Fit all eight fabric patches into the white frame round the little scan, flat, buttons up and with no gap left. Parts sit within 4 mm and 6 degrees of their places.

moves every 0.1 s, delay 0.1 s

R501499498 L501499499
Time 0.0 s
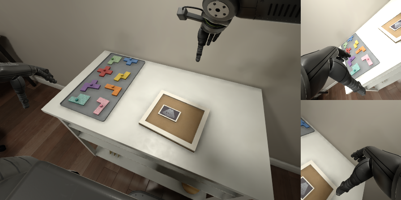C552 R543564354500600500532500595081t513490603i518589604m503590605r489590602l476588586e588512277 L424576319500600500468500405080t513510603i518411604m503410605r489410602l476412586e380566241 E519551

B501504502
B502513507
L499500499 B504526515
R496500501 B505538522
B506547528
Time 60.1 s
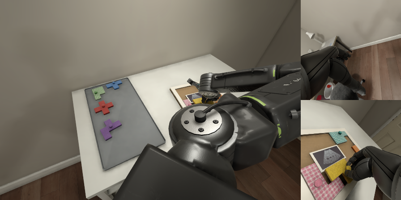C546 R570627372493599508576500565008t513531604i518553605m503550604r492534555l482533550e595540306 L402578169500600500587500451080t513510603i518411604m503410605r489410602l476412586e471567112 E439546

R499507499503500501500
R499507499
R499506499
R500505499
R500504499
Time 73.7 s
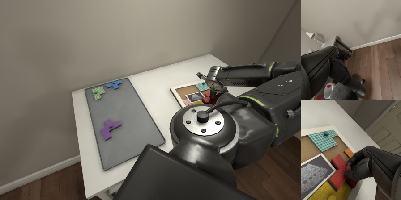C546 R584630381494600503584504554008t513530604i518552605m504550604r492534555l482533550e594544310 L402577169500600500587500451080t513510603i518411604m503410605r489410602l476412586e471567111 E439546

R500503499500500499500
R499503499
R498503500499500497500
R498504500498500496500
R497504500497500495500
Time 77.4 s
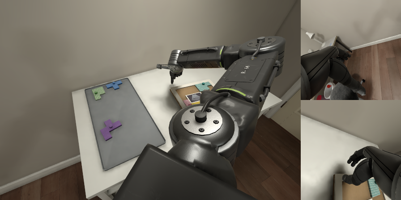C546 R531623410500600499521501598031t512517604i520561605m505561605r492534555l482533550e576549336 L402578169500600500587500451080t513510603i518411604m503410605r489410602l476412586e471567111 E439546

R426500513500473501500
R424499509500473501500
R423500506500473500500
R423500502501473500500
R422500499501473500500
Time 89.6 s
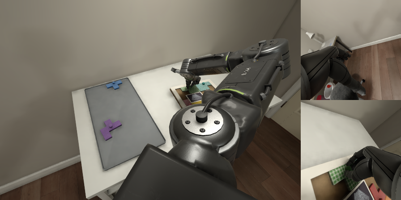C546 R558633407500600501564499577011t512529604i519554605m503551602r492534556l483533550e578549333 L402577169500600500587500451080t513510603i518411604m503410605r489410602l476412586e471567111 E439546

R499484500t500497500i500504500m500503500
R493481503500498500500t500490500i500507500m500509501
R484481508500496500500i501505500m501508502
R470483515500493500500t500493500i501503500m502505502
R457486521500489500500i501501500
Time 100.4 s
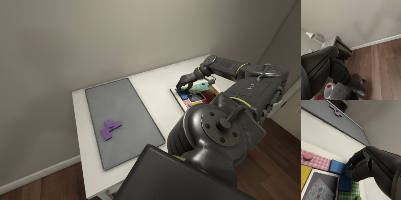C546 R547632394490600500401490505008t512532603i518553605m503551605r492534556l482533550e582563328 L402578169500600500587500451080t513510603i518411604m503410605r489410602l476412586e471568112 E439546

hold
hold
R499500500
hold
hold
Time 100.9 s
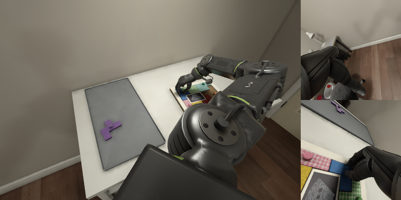C546 R546633394496600499400496505008t513531603i518552605m503551605r492534556l482533550e581562329 L402578169500600500587500451080t513510603i518411604m503410605r489410602l476412586e471568111 E439546

Rt500504498i500498499m500498499
R499499500t500501500i500499500m500499500
R499497500t500499500i500501500m500501500
R500495500t500499500i500502500m500502500
R500489499t500499500i500503500m500503500
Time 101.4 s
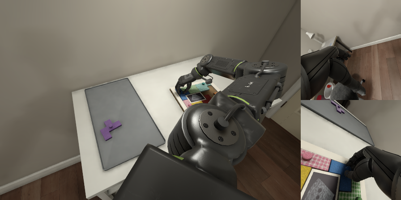C546 R546633394496600499400496505011t513529604i518553605m503551605r492534556l482533550e581562329 L402578169500600500587500451080t513510603i518411604m503410605r489410602l476412586e471568111 E439546

R499484499500499500500t500498500i500503500m500503500
R490481499500497500500t500491500i500507500m500507500
R479482498500494500500t500490500i501506500m501507500
R461485496500490500500t500492500m502506500
R446487494500486499500t500496501
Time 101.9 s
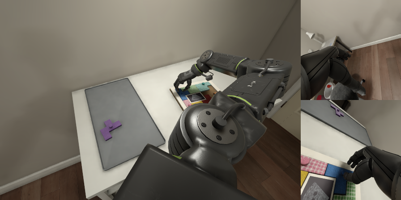C546 R544627394496600499400496502025t512522604i519560605m503558605r492534556l482533550e582560329 L402578169500600500587500451080t513510603i518411604m503410605r489410602l476412586e471568112 E439546

R433489490500482499500t500498501
R426491485500479499500
R423493480501478500500
R423496475501478500500
R426497470501478500500
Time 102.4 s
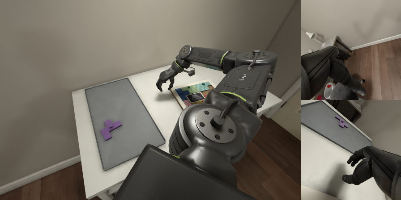C546 R516623389498600498403498476031t512517605i519561605m505561605r492534556l482533550e572557338 L402578169500600500587500451080t513510603i518411604m503410605r489410602l476412586e471568111 E439546

R428498467500477500500
R432499463500477500500
R434499460500477500500
R438499456500478500500
R442499453500478501500
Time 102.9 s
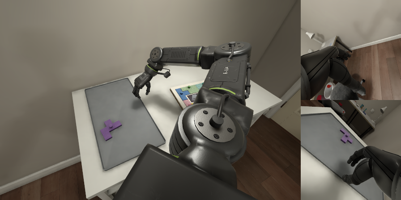C546 R491623377500600499414499449031t512517605i519561605m505561605r492534556l482533550e562556346 L402578169500600500587500451080t513510603i518411604m503410605r489410602l476412586e471568111 E439546

R446501450500478501500
R450502448501477501500
R453505446501477500500
R458507445501478500500
R465510450500481500500e461500510
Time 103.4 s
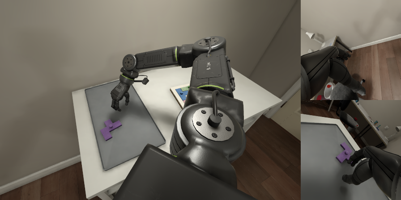C546 R469623358500600500433500425031t512517605i519561605m505561605r492534556l482533550e547555352 L402578169500600500587500451080t513510603i518411604m503410605r489410602l476412586e471568111 E439546

R474513458500484500500e466500507
R483515471500489501500e475502504
R491515482500493501500e482502503
R497512491
hold
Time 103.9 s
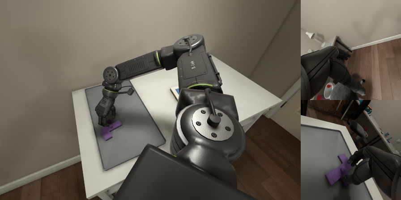C546 R458629342500600500451500413031t512517605i519561605m505561605r492534556l482533550e534555355 L402578169500600500587500451080t513510603i518411604m503410605r489410602l476412586e471568111 E439546

hold
hold
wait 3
R502499499
hold
hold
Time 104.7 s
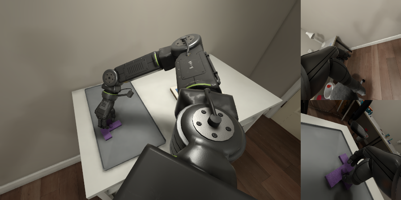C546 R458630341500600500451500413031t512517605i519561605m505561605r492534556l482533550e533555355 L402577169500600500587500451080t513510603i518411604m503410605r489410602l476412586e471568111 E439546

hold
R501500500t500504500i500498501m500498501
R501502500t500506500i500496501m500496501
R501504500i500495500m500495500
R501506500i500497499m500499499
R501507500t501500500i500498500m500499500
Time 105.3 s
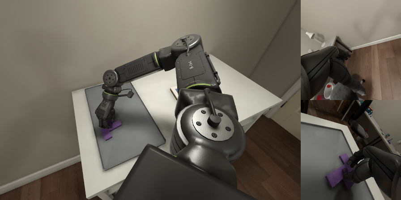C546 R458631341500600500451500413022t512523605i519557606m505557605r492534556l482533550e533555355 L402577169500600500587500451080t513510603i518411604m503410605r489410602l476412586e471568111 E439546

R501507499t500502500i500498500m500499500
R501507499t501506498i500496499m500496499r500500498l500500499
R500507499t500501500i500499500m500498500r499500500l501500500
hold
Rr500500501l500500501
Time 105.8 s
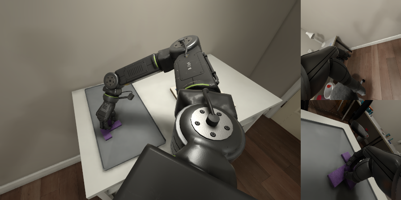C546 R458634341500600500452500413017t513525604i520554605m505555605r491533555l482533550e532557355 L402577169500600500587500451080t513510603i518411604m503410605r489410602l476412586e471568111 E439546

hold
Rt500499500
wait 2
Rt500504500i499497500m499497499
Rt500507499i499496499m499496499
Rt501508498
Rt501508498i499496499m499496498
Rt501507498
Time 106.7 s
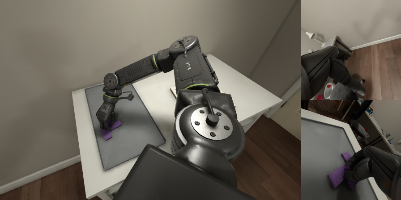C546 R458634341500600500451500413011t513528604i519552605m504552604r492534556l482533550e532557355 L402577169500600500587500451080t513510603i518411604m503410605r489410602l476412586e471568111 E439546

Rt500507498m500496498
Rt500508498
hold
hold
Rm500496498
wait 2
R501495500
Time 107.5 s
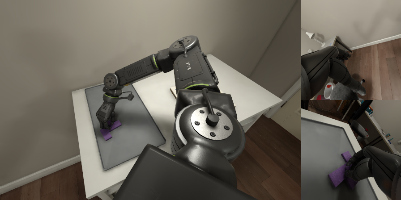C546 R458634341500600500451500413008t512530604i518552605m504549603r492534556l482533550e532557355 L402577169500600500587500451080t513510603i518411604m503410605r489410602l476412586e471568111 E439546

R501490500
R501483500
R501478500500501500500
R504476505500505500500
R507477512500511500500
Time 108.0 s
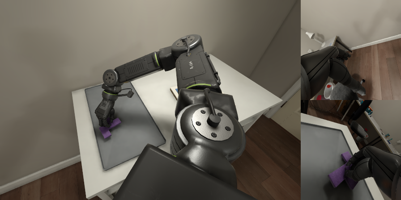C546 R458629341500600500451500413008t512530604i518553605m503549603r492534556l482533550e534556355 L402577169500600500587500451080t513510603i518411604m503410605r489410602l476412586e471568111 E439546

R512479523500520500500
R518481532500528501500
R524484541500536501500
R530487545500541501500
R534491547500544501500
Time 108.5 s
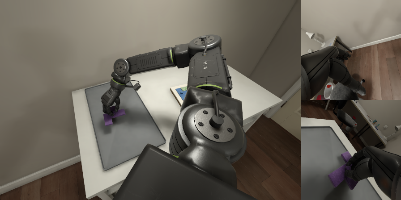C546 R464622353499600500425500434008t512530604i518553605m503549603r492534556l482533550e546554353 L402577169500600500587500451080t513510603i518411604m503410605r489410602l476412586e471568111 E439546

R537494547501545501500
R540497546501545501500
R543498545501545501500
R546499543502545501500e541503473
R549499542502545501500e537505473
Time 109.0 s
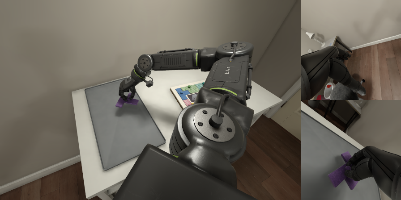C546 R479620371499600501401499489008t512530604i518553605m503549603r492534556l482533550e564556345 L402577169500600500587500451080t513510603i518411604m503410605r489410602l476412586e471568111 E439546

R551499540502545501500
R554500537502545501500
R556500535502545500500
R559500533502545500500
R561499531502545500500e523501475
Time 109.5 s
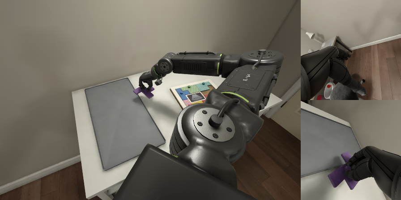C546 R500620387499600504413497549008t512530604i518553605m503549603r492534556l482533550e577556334 L402578169500600500587500451080t513510603i518411604m503410605r489410602l476412586e471568111 E439546

R563499528502545499500e521506475
R565499525502545499500
R567500522502546498500
R569500518502546498500
R571500515502546498500e512511481
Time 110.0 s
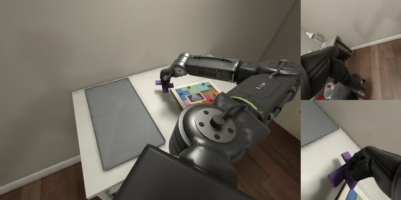C546 R525620398502600505458496591008t512530604i518553605m503549603r492534556l482533550e586558325 L402578169500600500587500451080t513510603i518411604m503410605r489410602l476412586e471568111 E439546

R573500512502545498500
R574500509501545498500
R575500505501545498500
R576502502501546498500
R577504498501546497500e504507491
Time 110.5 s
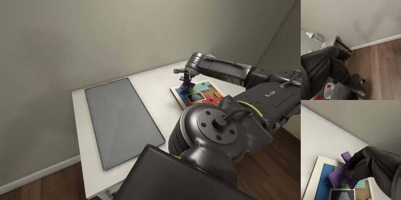C546 R554620402506600504519495598008t512530604i518553605m503549603r492534556l482533550e590561317 L402578169500600500587500451080t513510603i518411604m503410605r489410602l476412586e471568112 E439546

R576507494500545497500e502498497
R568510492500539497500e501491500
R556512491499533498500e499483505
R539513493500523498500e498487506
R523513495500514498500
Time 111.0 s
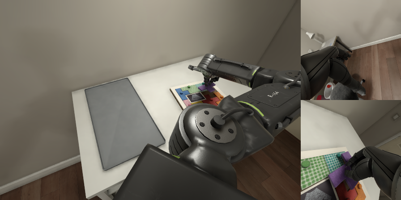C546 R581624400509600500568494573008t513530604i518553605m503549603r492534556l482533550e591560315 L402578169500600500587500451080t513510603i518411604m503410605r489410602l476412586e471568112 E439546

R511510498
hold
hold
hold
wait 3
R498500499
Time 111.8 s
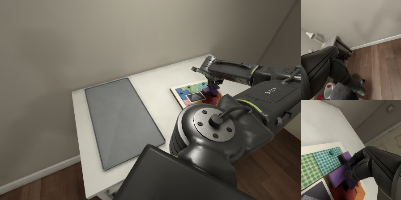C546 R586626399510599499573493567008t513530604i518553605m503549603r492534556l482533550e591558317 L402577169500600500587500451080t513510603i518411604m503410605r489410602l476412586e471568111 E439546

hold
hold
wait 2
R499501500
R499503500501500500500
R499505500502500499500
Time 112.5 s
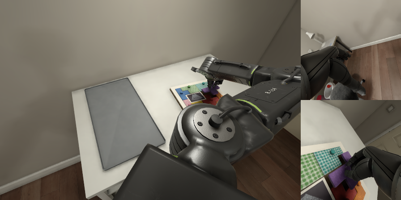C546 R585627399510599499573493568008t513530604i518553605m503549603r492534556l482533550e591558317 L402577169500600500587500451080t513510603i518411604m503410605r489410602l476412586e470568112 E439546

R499507500503500499500
R500507500
R500506500
R500505500
R498504499
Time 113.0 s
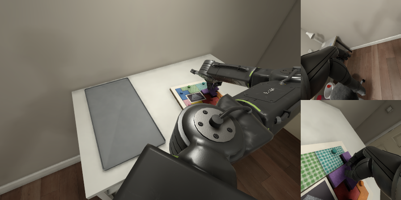C546 R586629399511599501573491567008t513530604i518553605m503549603r492534556l482533550e590559317 L402577169500600500587500451080t513510603i518411604m503410605r489410602l476412586e471568111 E439546

R497504499
R498503499500500501500
R499503499500500502500
R501503499500500504500
R502503499501500507500
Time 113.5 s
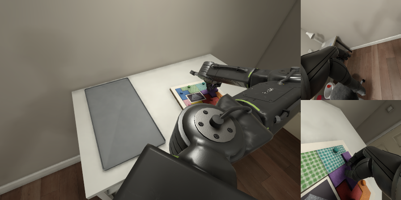C546 R585631399510599502573491567008t513530604i518553606m503549603r492534556l482533550e590559317 L402577169500600500587500451080t513510603i518411604m503410605r489410602l476412586e470568111 E439546

R502503499501500507500
R502503499501500506500
R502503499501500504500
hold
hold
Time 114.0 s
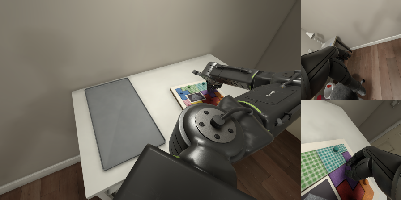C546 R586632399502600503574497567008t513531604i518553606m503550603r492534556l482533550e591560315 L402577169500600500587500451080t513510603i518411604m503410605r489410602l476412586e470568112 E439546

R500500500
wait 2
Rt500504499i500498499m500498499
R499499500t500501500i500499500m500499500
R499498500t500499500i500501500m500501500
R500495500t500499500i500502500m500502500
R500490500t500498500i500502500m500503500
R500482500t500497500i500503500m500503500
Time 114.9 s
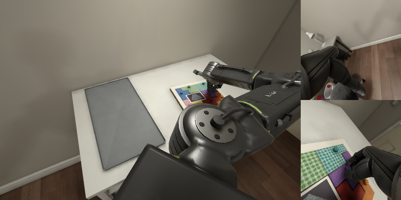C546 R586632399502600503574497567011t512529604i518555606m503551603r492534556l482533550e591560315 L402577169500600500587500451080t513510603i518411604m503410605r489410602l476412586e470568111 E439546

R498471498t500490500i500507500m500509501
R497461496t500485500i501512500m501515502
R493452491t500483500i501513500m501517502e506474489 Le500501500
R488446486m501510501e505459489
R482443479m501504500e503446487
